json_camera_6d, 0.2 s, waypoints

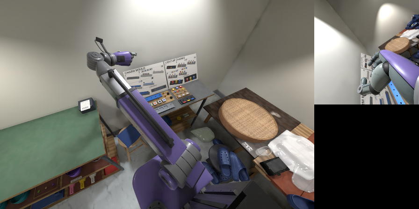R -182 -320 653, -3 -56 83, 100 4 7, 22, tips 16 19 106, 16 76 106, 6 37 87, -8 31 78, -18 32 70. Base. Head -31 50. Camera 814, 0 -64 -77
{"arm": {"position": [-0.182, -0.320, 0.653], "rotation": [0.070, -0.830, -0.554, 0.997, 0.040, 0.065], "gripper": 0.022, "thumb": [0.016, 0.019, 0.106], "index": [0.016, 0.076, 0.106], "middle": [0.006, 0.037, 0.087], "ring": [-0.008, 0.031, 0.078], "little": [-0.018, 0.032, 0.070]}, "base": [0.000, 0.000, 0.000], "head": [-0.549, 0.879]}

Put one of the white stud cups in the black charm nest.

{"arm": {"position": [-0.106, -0.289, 0.724], "rotation": [0.060, -0.919, -0.389, 0.997, 0.035, 0.071], "gripper": 0.014, "thumb": [0.017, 0.026, 0.104], "index": [0.017, 0.069, 0.105], "middle": [0.006, 0.037, 0.087], "ring": [-0.008, 0.031, 0.078], "little": [-0.017, 0.033, 0.070]}, "base": [0.000, 0.000, 0.000], "head": [-0.549, 0.878]}
